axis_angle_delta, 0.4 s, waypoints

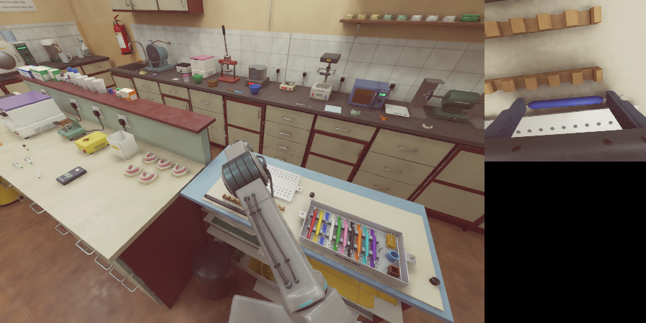R 647 285 27, 0 0 -100, 34 94 0, 110. Base. Camera 7 165 724, 75 14 -64, 18 -98 0

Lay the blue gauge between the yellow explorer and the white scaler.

position: 0.0 0.0 -0.3; gripper: 9.8
base: 0.0 0.0 0.0
